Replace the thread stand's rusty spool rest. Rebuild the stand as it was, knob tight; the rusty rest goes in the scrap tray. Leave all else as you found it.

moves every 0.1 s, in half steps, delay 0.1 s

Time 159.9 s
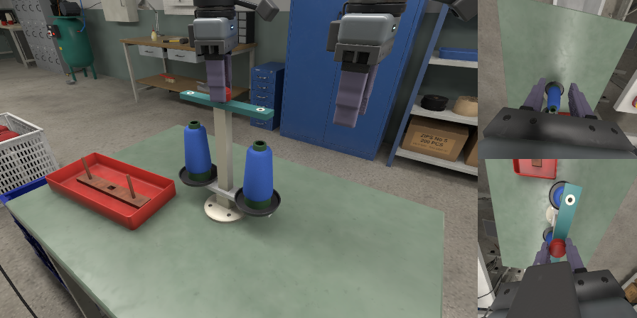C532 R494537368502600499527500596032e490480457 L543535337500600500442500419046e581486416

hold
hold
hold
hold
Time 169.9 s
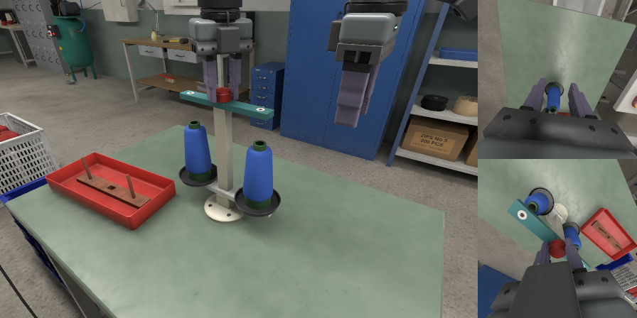C532 R495537367499600502402500481032e488477452 L543535336500600500442500419046e581486416

R504500510503600499500
R506500511503600499500
R506500511501600498500e510508508
R509500510501600498500e504502501
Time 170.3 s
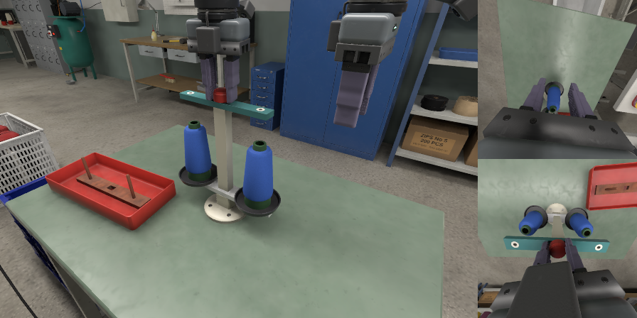C532 R494537367501600502416500555032e490479455 L543535336500600500442500419046e581486416

R509500510501600498500e506502502
R510500508501598498500e506504507
R512500507501598498500e508506507
R512500507501596498500e507506509
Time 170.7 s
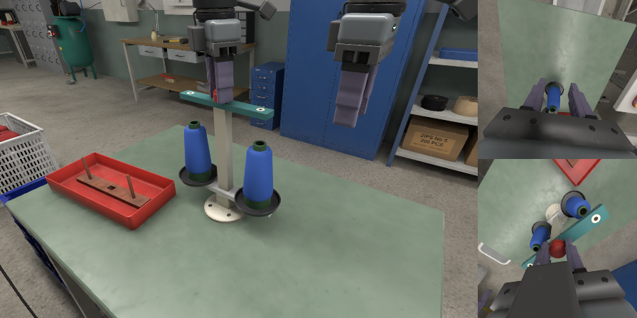C532 R494537368502600500477500597032e490479455 L543535337500600500442500419046e581486416

R513500505499580497500e507506509
R511500504499562497512e505506509
R512500503499542497500
R512500503499526497500
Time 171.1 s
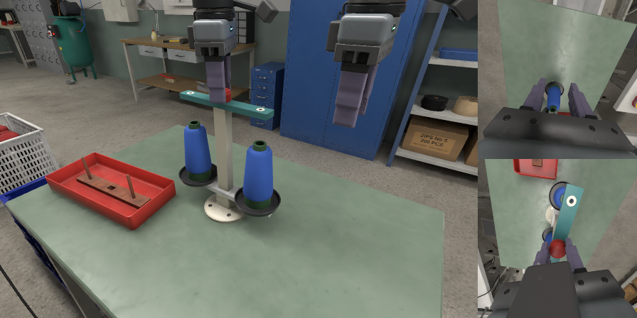C532 R494537368502600500526500597032e490480457 L543535337500600500442500419046e581486416

R512500503499514497500
hold
hold
hold
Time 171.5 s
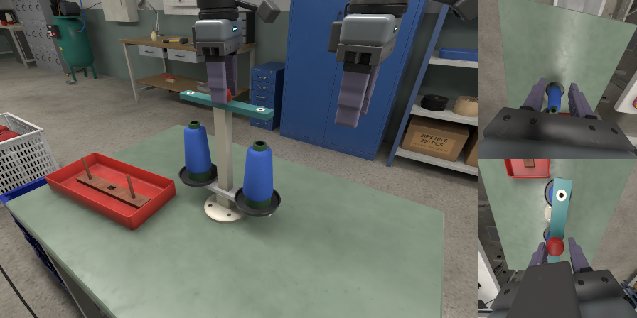C532 R496537368503600499532500595044e491481457 L543535337500600500442500419046e581486416

hold
hold
R500500500500458500500
R500500500500416500500e489484478
R500500500500402500500
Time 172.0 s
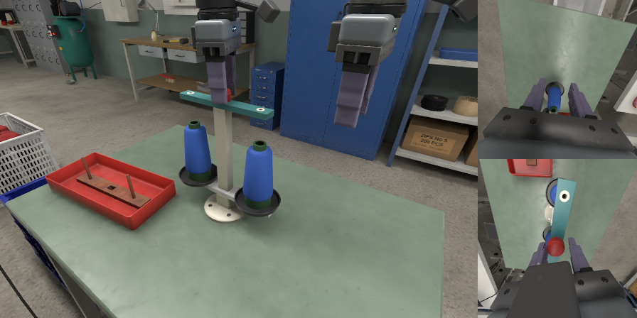C532 R496537369503600500510500599044e490479455 L543535337500600500442500419046e581486416

R498498499500402500500
R500500500500402500500
R500500500500402500500
R500500500500402500500e477470465
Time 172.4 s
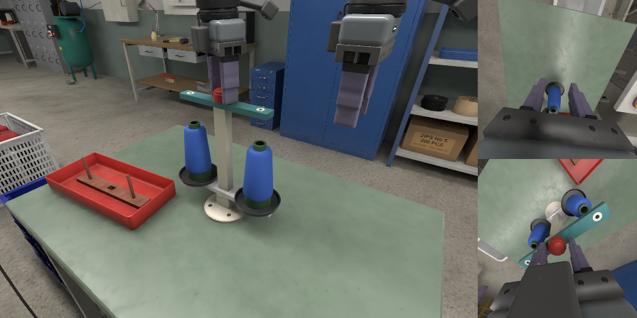C532 R496537368502600501438500579044e487475450 L543535337500600500442500419046e581486416

R498498499503404499500
R497498501503404499500
R500500500500402500500
R499502502500402500500e491488490
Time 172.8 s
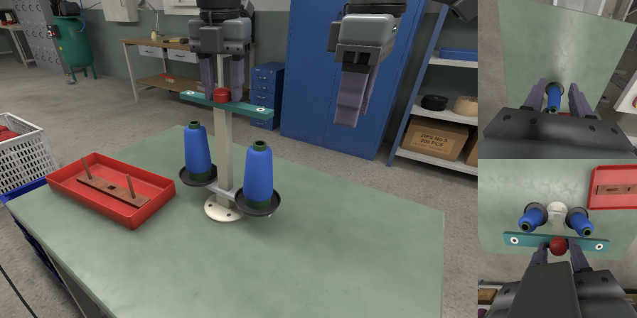C532 R496537369501600503401500515044e481468443 L543535337500600500442500419046e581486416

R497500501500404500500e500498500
R502500501501402498500e502500501
R499500497500402500500e501502503
R499498497500402500500e499502502
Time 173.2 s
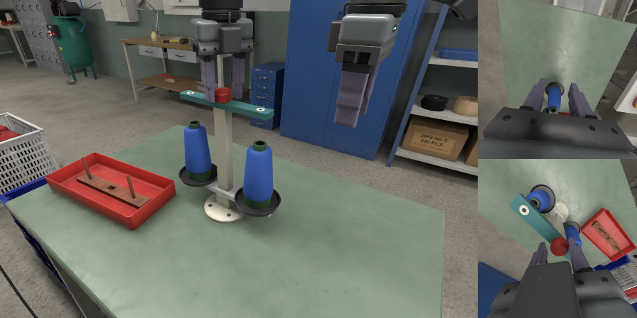C532 R495537369499600503418501443044e481468443 L543535337500600500442500419046e581486416

R500500500500402500500e499504504
R500500500500406500500e499506504
R500500500500412500460e498506506
R500500500500430500460e502506507
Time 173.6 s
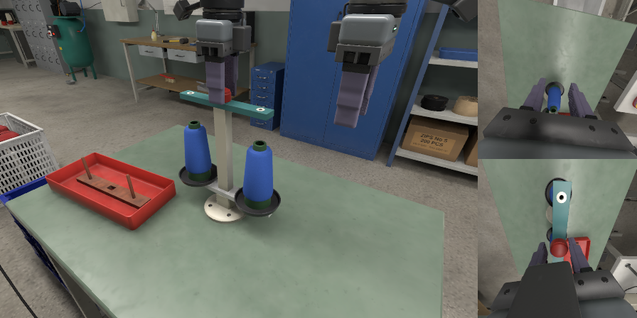C532 R495537368497600501478500403044e481469444 L543535337500600500442500419046e581486416

R500500500500454500460
R500500500500476500500
R498500499500492500462
hold
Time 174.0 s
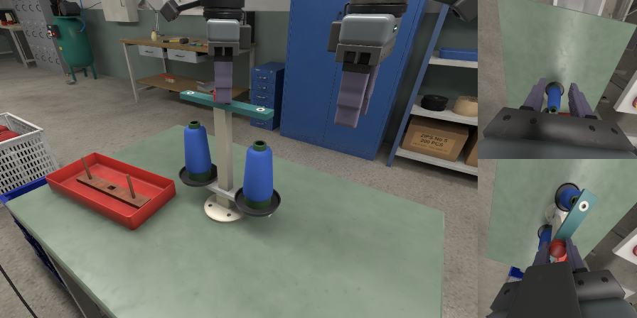C532 R495537368497600500508500400033e480469444 L543535337500600500442500419046e581486416

hold
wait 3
R499500502e495494496
Re491488490
R499500502500514500500
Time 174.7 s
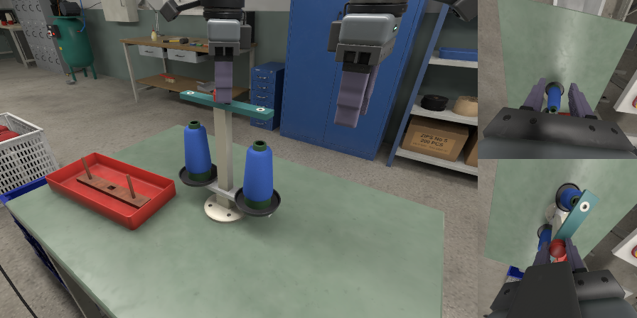C532 R495537368497600500508500400033e479468443 L543535337500600500442500419046e581486416

R499500502500536500500e513514510
R499500504500560500500
R500500504500580500500e527526524
R500500504500592500500
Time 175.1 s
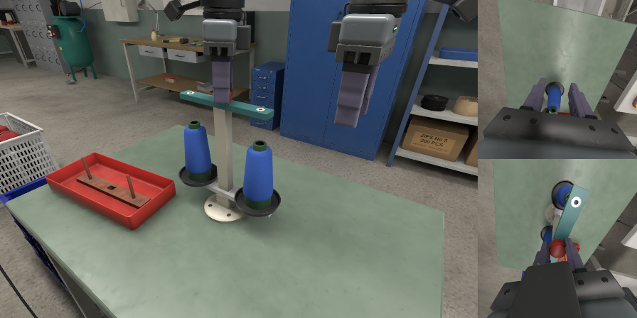C532 R495537368497600501475500403033e483471446 L543535337500600500442500419046e581486416

R500500506500596500500
R502502507502596501500
R502502507502596501500
R503502510502582501500
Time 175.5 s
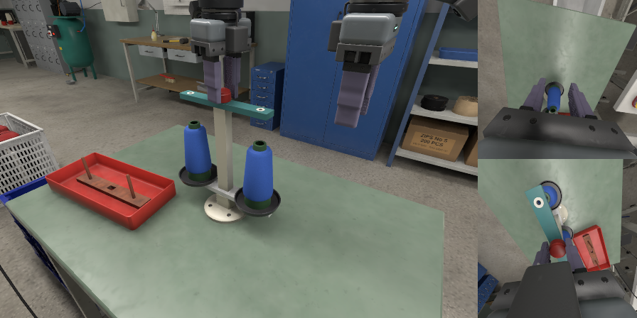C532 R495537367498600502418500443033e487475451 L543535337500600500442500419046e581486416

R503500510502556501500
R503500510502538501500
R503500510502534501500
R504500510503534499500
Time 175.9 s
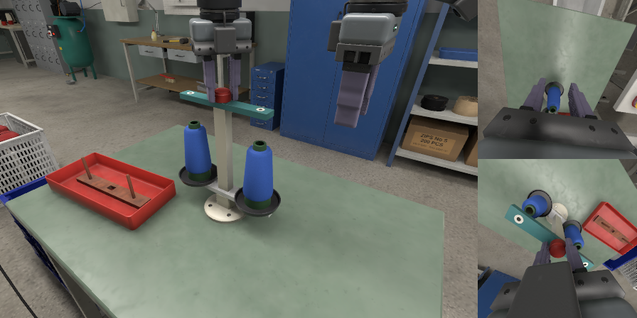C532 R495537367499600503402500480033e489477453 L543535336500600500442500419046e581486416

R504500510503532499500
R504500510503536499500
R505502509503548499500
R507502509503546499500
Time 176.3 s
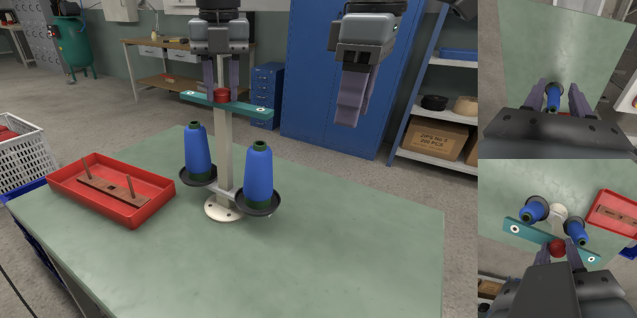C532 R495537367500600502400500507033e489478454 L543535336500600500442500419046e581486416

R507502509503532499500
R507502509503524499500
R507502509503522499500
R503502503500492500500
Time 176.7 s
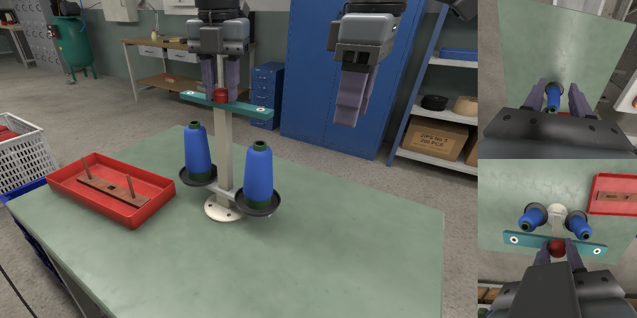C532 R495537367501600502405500530033e490479455 L543535337500600500442500419046e581486416

hold
hold
hold
hold
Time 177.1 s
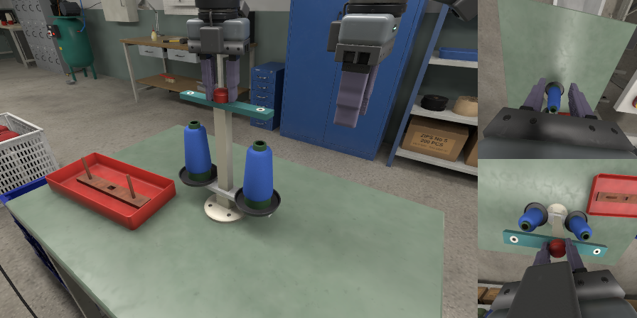C532 R495537367500600502403500525033e490479455 L543535337500600500442500419046e581486416

R503502503501508498500
R503502503501514498500
R503502503503512499500
hold
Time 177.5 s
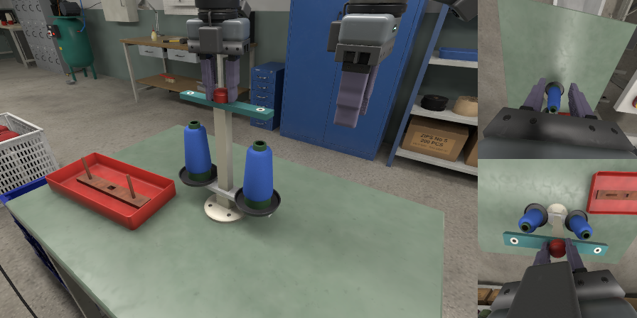C532 R495537367501600502405500530033e490479455 L543535337500600500442500419046e581486416

R503502503500504500500
hold
hold
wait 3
R503502503503526499500e498496493
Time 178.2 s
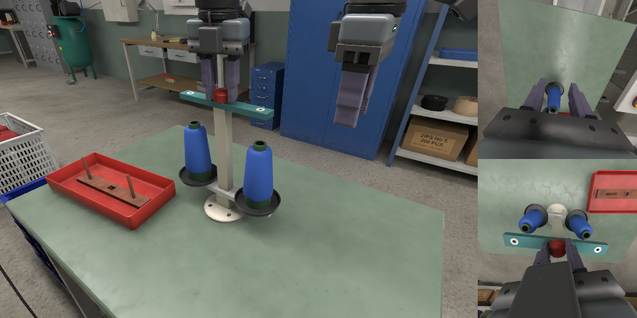C532 R495537367500600502405500531033e490479455 L543535337500600500442500419046e581486416

R503502503503546499500
R504502501500544500500
R504502501500538500500
R504502501501544498500
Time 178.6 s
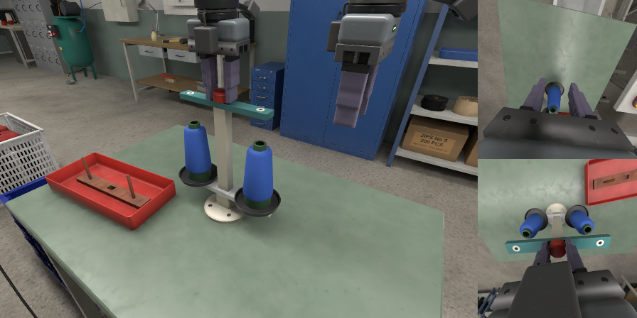C532 R495537368501600502416500554033e490479455 L543535337500600500442500419046e581486416

R501500498500486500500
hold
R501500498
hold
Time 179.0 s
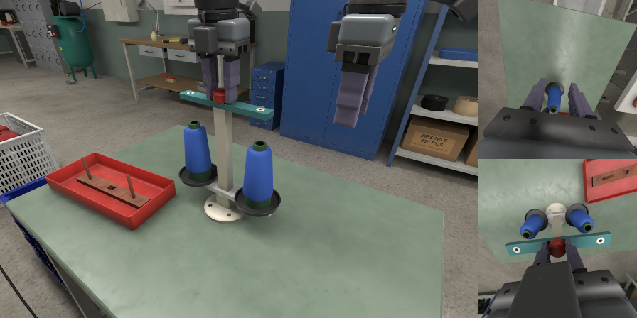C532 R495537368501600502415500552033e490479455 L543535337500600500442500419046e581486416

hold
R501500498500506500500
R501500498500514500500
hold
hold
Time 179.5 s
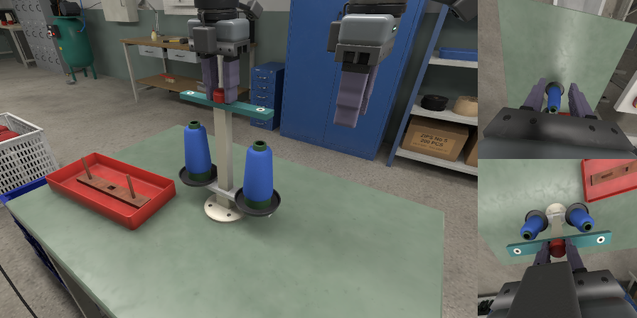C532 R495537368501600502418500557032e490479455 L543535337500600500442500419046e581486416

R502500501500526500500
R502500501500550500500
R503500499500558500500
R503500499500560500500
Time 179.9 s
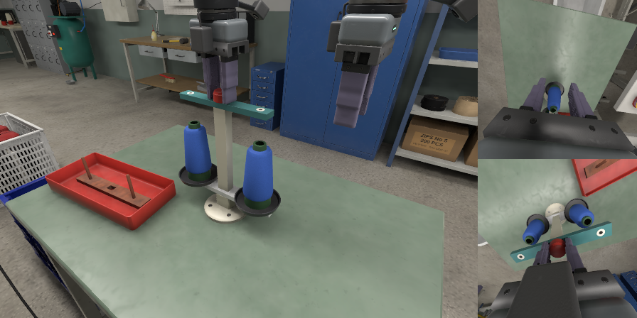C532 R494537368502600502436500577032e491480456 L543535337500600500442500419046e581486416

R503500499500560500500e498500499
R501500498500496500500e500500500
R501500498e502500501
hold
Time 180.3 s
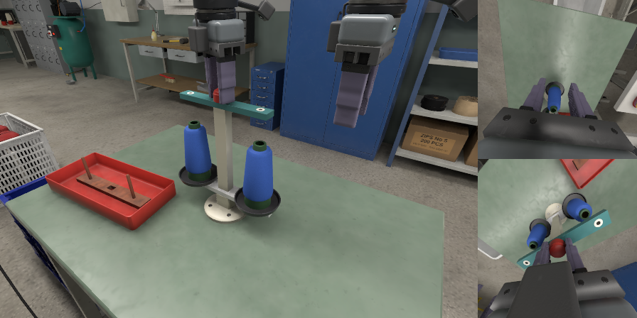C532 R494537368502600501445500584032e491480457 L543535337500600500442500419046e581486416

hold
hold
R503500499500502500500
R503500499500508500500
R503500499500510500500
